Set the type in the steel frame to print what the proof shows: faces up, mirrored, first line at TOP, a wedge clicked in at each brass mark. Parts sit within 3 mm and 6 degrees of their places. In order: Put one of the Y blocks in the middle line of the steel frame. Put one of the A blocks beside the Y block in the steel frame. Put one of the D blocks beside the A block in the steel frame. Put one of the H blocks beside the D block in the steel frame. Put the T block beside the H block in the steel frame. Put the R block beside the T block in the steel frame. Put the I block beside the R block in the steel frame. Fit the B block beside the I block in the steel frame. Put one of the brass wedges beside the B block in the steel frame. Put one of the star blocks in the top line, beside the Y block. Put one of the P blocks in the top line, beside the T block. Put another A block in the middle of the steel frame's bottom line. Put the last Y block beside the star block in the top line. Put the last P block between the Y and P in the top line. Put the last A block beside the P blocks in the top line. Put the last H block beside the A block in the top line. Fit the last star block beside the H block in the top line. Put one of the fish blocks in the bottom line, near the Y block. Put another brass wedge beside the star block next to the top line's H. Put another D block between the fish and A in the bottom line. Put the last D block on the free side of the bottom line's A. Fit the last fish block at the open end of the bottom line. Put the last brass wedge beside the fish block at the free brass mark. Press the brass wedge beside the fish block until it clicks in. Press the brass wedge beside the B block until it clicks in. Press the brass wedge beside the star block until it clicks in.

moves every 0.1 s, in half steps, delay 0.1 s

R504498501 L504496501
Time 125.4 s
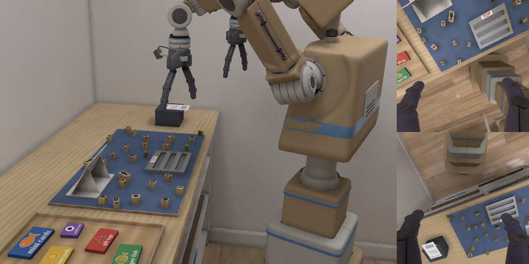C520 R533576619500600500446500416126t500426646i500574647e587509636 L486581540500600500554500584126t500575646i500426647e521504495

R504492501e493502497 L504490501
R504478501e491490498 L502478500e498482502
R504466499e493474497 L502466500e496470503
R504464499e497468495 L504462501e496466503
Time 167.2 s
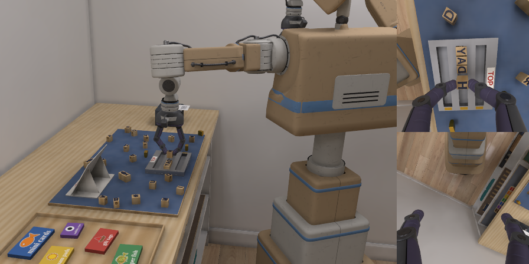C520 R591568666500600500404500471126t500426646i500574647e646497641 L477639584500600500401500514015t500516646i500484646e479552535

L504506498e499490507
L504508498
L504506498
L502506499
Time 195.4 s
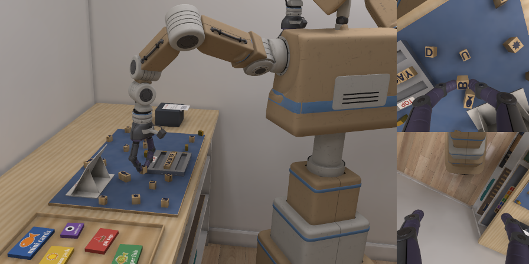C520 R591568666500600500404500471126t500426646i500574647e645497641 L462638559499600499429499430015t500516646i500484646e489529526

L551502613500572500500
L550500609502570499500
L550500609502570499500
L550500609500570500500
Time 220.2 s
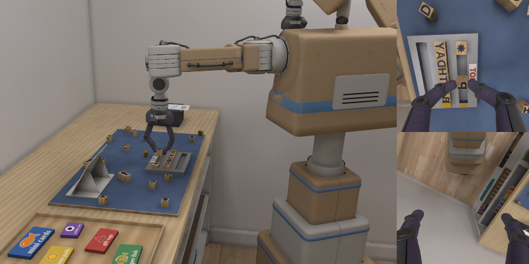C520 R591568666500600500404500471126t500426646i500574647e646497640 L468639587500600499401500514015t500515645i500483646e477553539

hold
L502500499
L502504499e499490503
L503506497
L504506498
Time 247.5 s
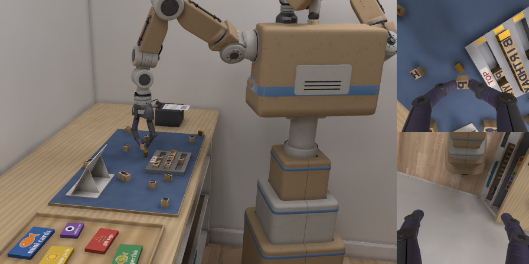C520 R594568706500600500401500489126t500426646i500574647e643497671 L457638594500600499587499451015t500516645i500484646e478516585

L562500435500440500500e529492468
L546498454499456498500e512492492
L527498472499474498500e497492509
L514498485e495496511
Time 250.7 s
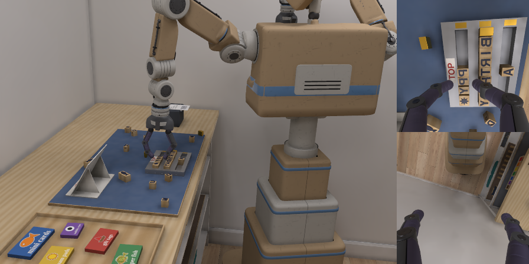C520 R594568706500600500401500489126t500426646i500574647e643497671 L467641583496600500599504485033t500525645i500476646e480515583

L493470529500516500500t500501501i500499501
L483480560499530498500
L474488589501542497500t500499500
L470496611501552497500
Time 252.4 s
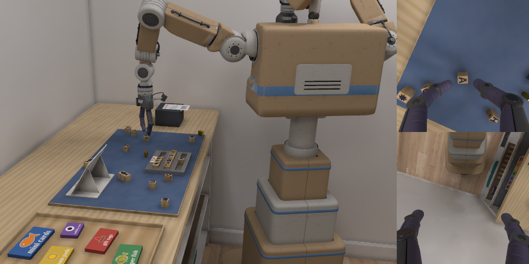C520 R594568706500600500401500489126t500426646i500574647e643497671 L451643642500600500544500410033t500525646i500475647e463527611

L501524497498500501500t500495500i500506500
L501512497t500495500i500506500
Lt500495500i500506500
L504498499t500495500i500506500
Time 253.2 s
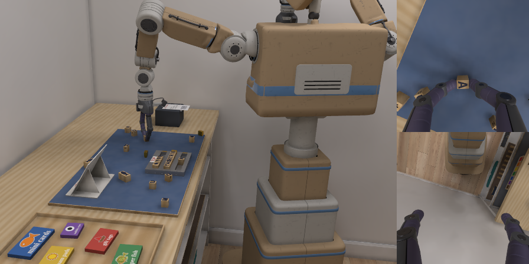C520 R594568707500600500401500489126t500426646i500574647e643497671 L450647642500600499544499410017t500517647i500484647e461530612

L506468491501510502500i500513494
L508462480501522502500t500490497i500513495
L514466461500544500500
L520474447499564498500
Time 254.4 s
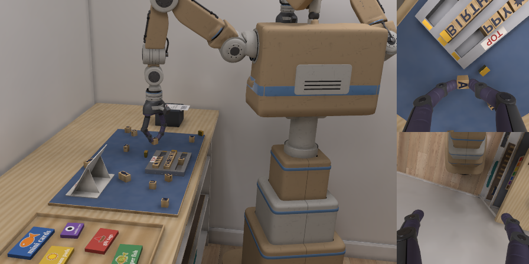C520 R594568706500600500401500489126t500426646i500574647e643497671 L464638605500600501411500455015t500516646i500485647e473512601

L527500433500586500500
L523500442500574500500
L516498457498552501500
L511498473498532501500
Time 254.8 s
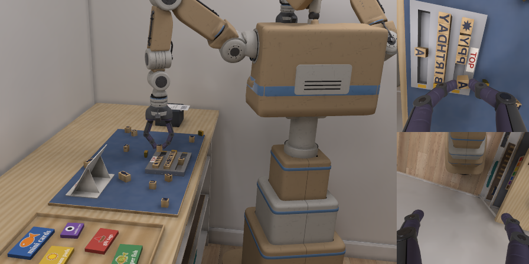C520 R594568706500600500401500489126t500426646i500574647e643497671 L468639593500600500400500507015t500516646i500485647e474512598

L507498485500516500500
hold
L502496499
hold
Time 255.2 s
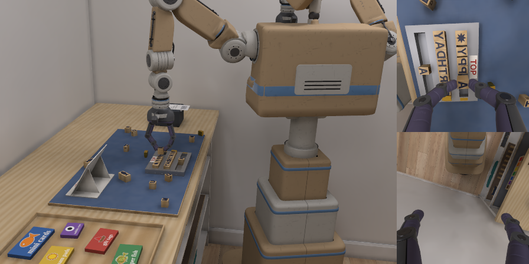C520 R594568706500600500401500489126t500426646i500574647e643497671 L469639592500600500401500514015t500516646i500485647e474512597

hold
L502500499500502500500
L503504501500504500500
L503506501
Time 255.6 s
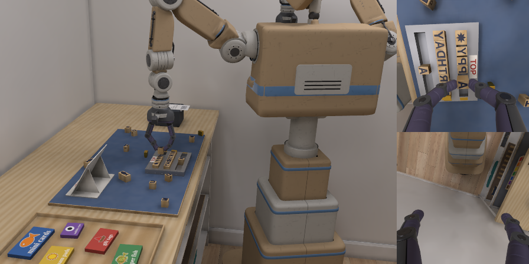C520 R594568706500600500401500489126t500426646i500574647e643497671 L469639592500600500401500515015t500516646i500485647e473513597

L502508499
L502508499
L502506499
L503506498
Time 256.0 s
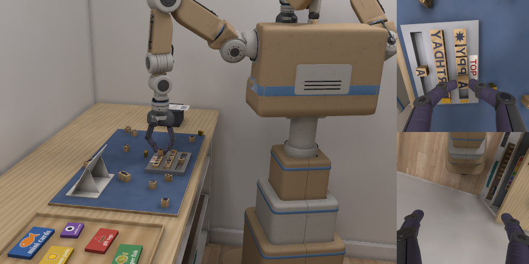C520 R594568706500600500401500489126t500426646i500574647e643497671 L469642592500600500401500516015t500516646i500485647e472515597

L503508498
L502508499
L502506499
L502506499
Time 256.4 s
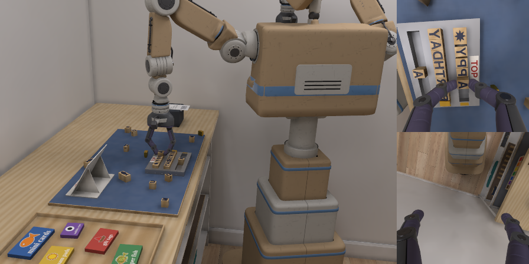C520 R594568706500600500401500489126t500426646i500574647e643497671 L469644592500600500401500516015t500516646i500485647e471517597

L502506499
L502504499
hold
hold
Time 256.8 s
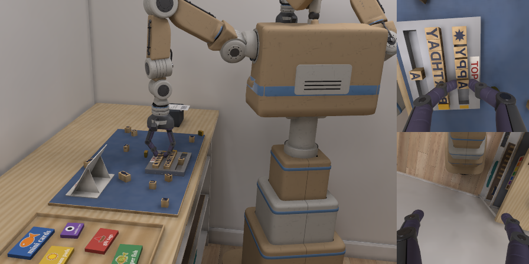C520 R594568706500600500401500489126t500426646i500574647e643497671 L469645592500600500401500516015t500516646i500485647e470519597

L503496498t500493497i500510497
Lt500498499i500503499
Lt500501500i500499500
L502496499t500503500i500497500
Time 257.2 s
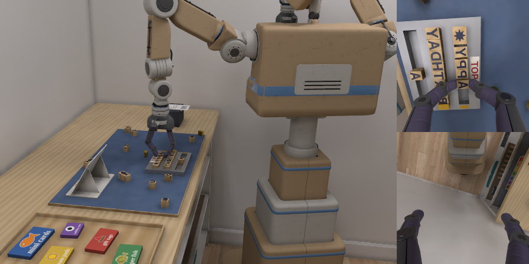C520 R594568707500600500401500489126t500426646i500574647e643497671 L469645592500600500401500516017t500517646i500484647e470518597

Lt500505500i500495500
L502494499t500509500i500489500
L503482498t500507500i500488500
L502470499t500504500i500488500
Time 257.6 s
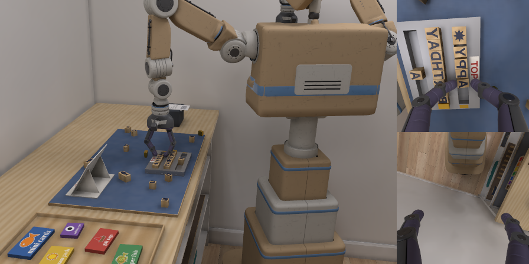C520 R594568706500600500401500489126t500426646i500574647e643497671 L469643592500600500401500516032t500526646i500477646e471517597

L495466503501490502500i500493500
L485470510501476502500t500499500i500501500
L466480521500454500500
L449490535500434500500i500504500
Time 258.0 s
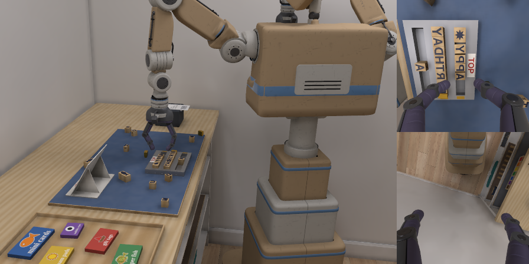C520 R594568706500600500401500489126t500426646i500574647e643497671 L466638594500600500400500503037t500526646i500472646e474512599

L438496543500418500500
L429500549500406500500
L426508551500398500500
L428516550501400502500
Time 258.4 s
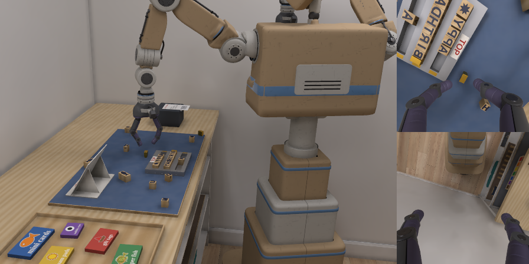C520 R594568707500600500401500489126t500426646i500574647e643497671 L451638604500600500419500442034t500525646i500475646e470515602

L434514546501410502500
L446510538498424501500
L461504527498444501500
L479498515501468502500
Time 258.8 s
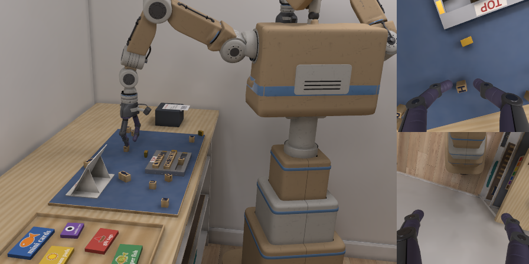C520 R594568707500600500401500489126t500426646i500574647e643497671 L437642614500600499473499404034t500525646i500475646e466523603

L492496506501486502500
L500498500
L502498499
hold
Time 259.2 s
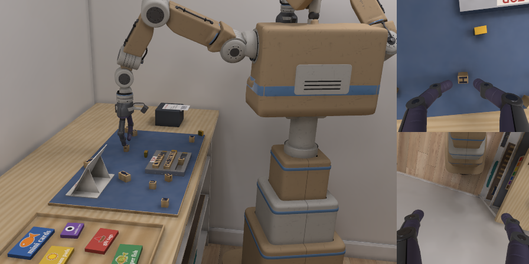C520 R594568706500600500401500489126t500426646i500574647e643497671 L435642615500600499479499402034t500525646i500475646e465524603

L502500499t500494499i500505500
L503512498
L502524496t500494500
L501522497t500496500i500505500
L502512499t500496500i500505500
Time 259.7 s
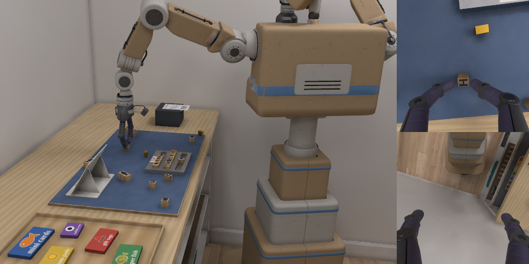C520 R594568707500600500401500489126t500426646i500574647e643497671 L435646615500600499479499402023t500519646i500479646e464527603

Lt500495500
Lt500495500i500505500
Lt500499499i500503499
L502496499t500496498i500508497
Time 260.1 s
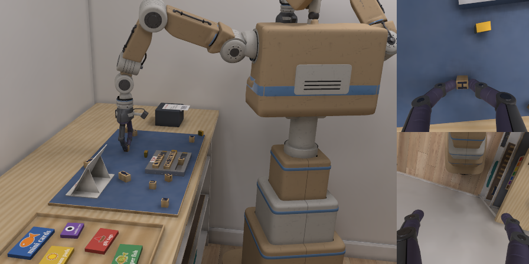C520 R594568707500600500401500489126t500426646i500574647e643497671 L435647615500600499479499402017t500516647i500482647e464528603

L502488499t500493497i500513495
L503478498500502500500t500492497
L512468492500510500500t500491497i500513496
L523464487500524500500
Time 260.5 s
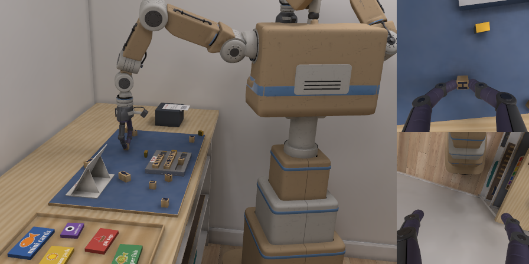C520 R594568707500600500401500489126t500426646i500574647e643497671 L436643615500600499475499403015t500516646i500484646e465524603

L538468478500544500500
L554474470500566500500
L568484461500582500500
L575492458502592499500
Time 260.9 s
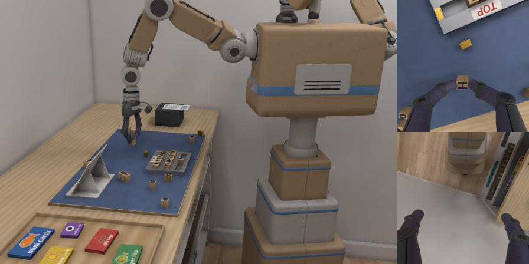C520 R594568707500600500401500489126t500426646i500574647e643497671 L447638609499600499435499424015t500516646i500484647e470516602

L581496456502598499500
L580500457500598500500
L572502460500588500500
L563502464499576498500
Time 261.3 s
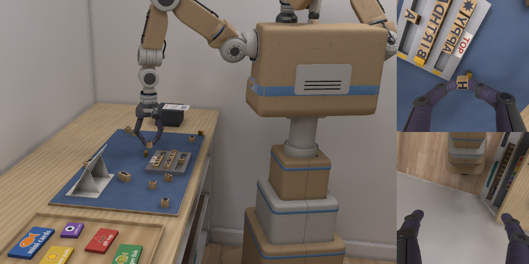C520 R594568706500600500401500489126t500426646i500574647e643497671 L461638601499600500402499478015t500516646i500484647e473512600

L543500475499554498500
L526498485500532500500
L514498493502516499500
hold
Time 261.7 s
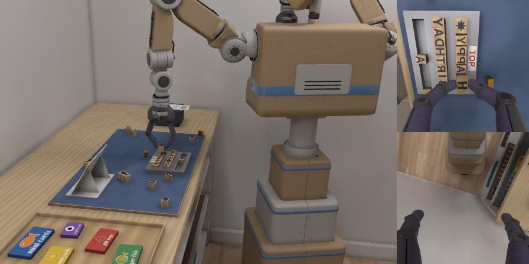C520 R594568707500600500401500489126t500426646i500574647e643497671 L469639596499600500401499513015t500516646i500484647e473512599

hold
hold
hold
L502500499
L501504497
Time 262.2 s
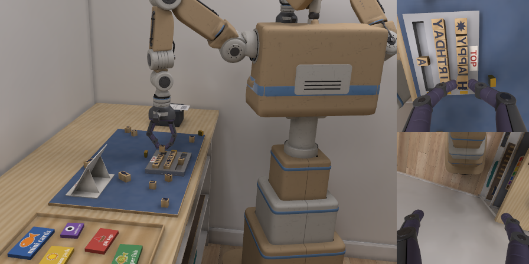C520 R594568706500600500401500489126t500426646i500574647e643497671 L470639596500600501401500514015t500516646i500484647e473512599

L501508497
L502508499
L502506499
L502508499
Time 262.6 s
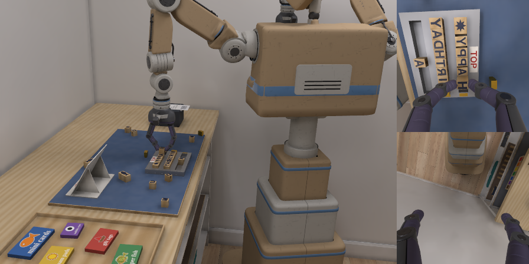C520 R594568706500600500401500489126t500426646i500574647e643497671 L469641596500600500401500514015t500516646i500484647e472514599

L503508501
L503508501
L502508499
L502506499
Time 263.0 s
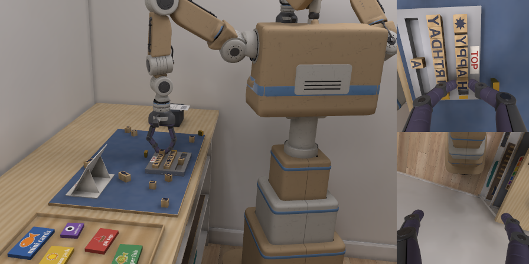C520 R594568707500600500401500489126t500426646i500574647e643497671 L469644596500600501401500514015t500516646i500484647e470517599

L502506499
L502506496
hold
L503498498498500501500
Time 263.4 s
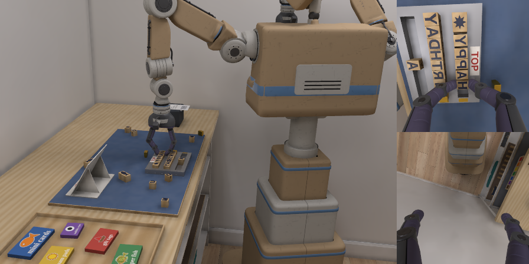C520 R594568707500600500401500489126t500426646i500574647e643497671 L469645596500600500401500514015t500516646i500484647e469518599

hold
hold
Lt500496499i500506498
L502496499t500499500i500499500
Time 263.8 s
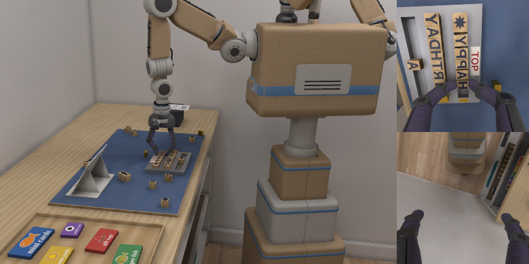C520 R594568706500600500401500489126t500426646i500574647e643497671 L469645596500600500401500514015t500517646i500484647e469518599

Lt500502500i500498500
L503496498t500504500i500496500
L503496498t500509499i500491500
L502494499t500509499i500489500
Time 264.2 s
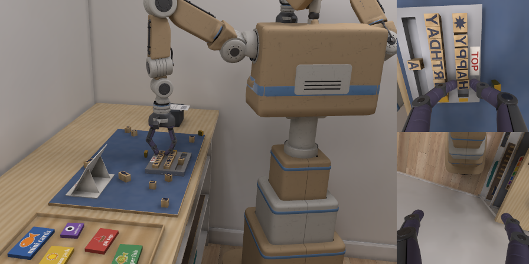C520 R594568707500600500401500489126t500426646i500574647e643497671 L469645596500600500401500514024t500523646i500482646e469518599

L502482499t500505500i500488501
L503470501t500501500i500489501
L497468509i500494500
L487472524i500501500
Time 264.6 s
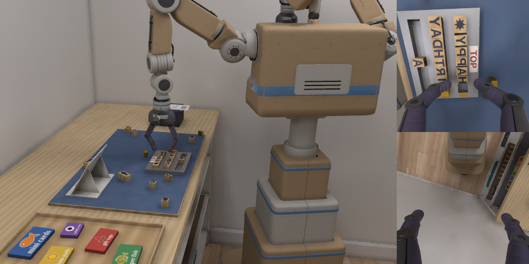C520 R594568706500600500401500489126t500426646i500574647e643497671 L469639598500600500401500514038t500526646i500471646e472513600

L471478547500502500500i500503500
L460488569500504500500i500504500
L449494589
L444496598503504501500
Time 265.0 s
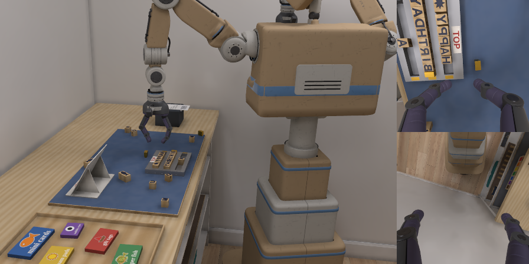C520 R594568707500600500401500489126t500426646i500574647e643497671 L460637612500600499401500516035t500526646i500474646e472512607

L443500603503506501500
L441502604500504500500
L441506604500504500500
L441508604501504502500
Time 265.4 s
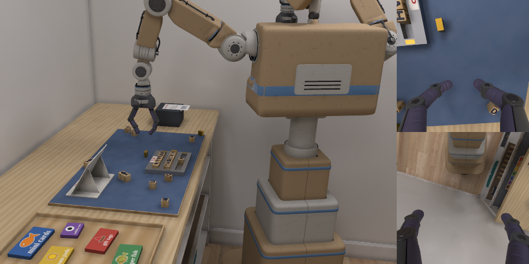C520 R594568707500600500401500489126t500426646i500574647e643497671 L445639638501600500402501520034t500526646i500475646e466519615

L443510603501504502500
L444510602501506502500
L449506591e484554562
L455502580502504503500
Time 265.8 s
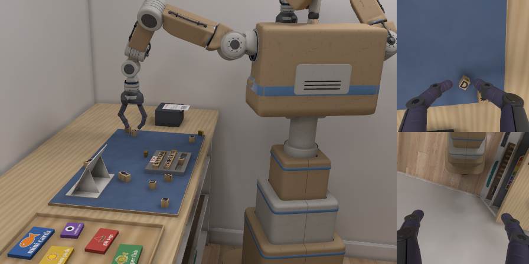C520 R594568707500600500401500489126t500426646i500574647e643497671 L434641657501600499403501523034t500526646i500475646e461531627

L469500558
L484498533
L494496516
hold
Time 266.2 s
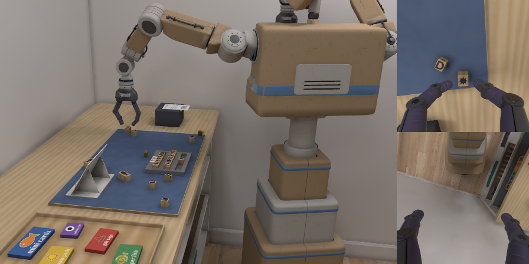C520 R594568707500600500401500489126t500426646i500574647e643497671 L429642666500600500403500524034t500526646i500475646e461535634

hold
hold
L502510496500502500500t500495500i500505500
L503524493
L504522495t500495500
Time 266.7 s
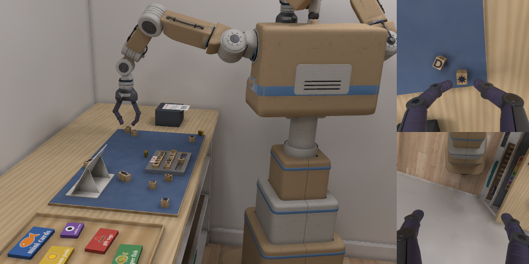C520 R594568707500600500401500489126t500426646i500574647e643497671 L429645666500600500403500525028t500522646i500478646e461537635

L503510498500500500500t500495500i500505500
Lt500495500i500505500
Lt500495500
Lt500495500i500505500
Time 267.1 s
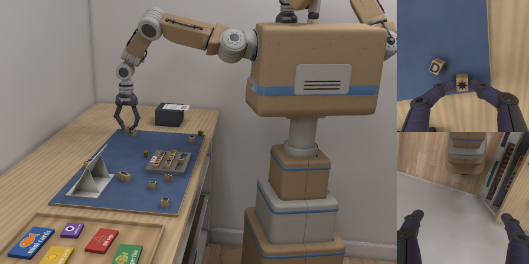C520 R594568707500600500401500489126t500426646i500574647e643497671 L429647666500600500403500525018t500517646i500482647e461538636

L502494496t500499499i500502499
L502486496t500496498i500508497
L504476495t500493497i500513495
L511468488t500492497i500513495
